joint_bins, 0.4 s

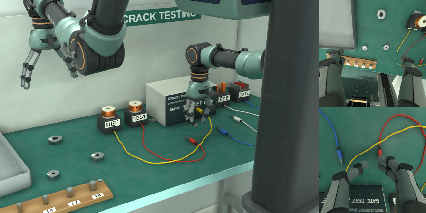R joints -2 -2 90 -2 -88 -85, 398 -224 78, -2 0 -100, 8 100 0, 23, tips 0 -20 145, 12 19 147, -12 20 147. L joints 31 -3 81 -3 -112 91, 567 215 279, 0 0 -100, 0 -100 0, 126, tips 0 75 145, 12 -74 147, -12 -74 147. Torso joints 930. Base. Camera -446 597 616, 73 -57 -38, -61 -79 0

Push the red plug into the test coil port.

123 118 115 119 149 129 46 128 128 128 128 128 128 128 128 128 128 128 127 128 128 128 255 128 128 128 128 128 128 128 128 128 128 128 128 128
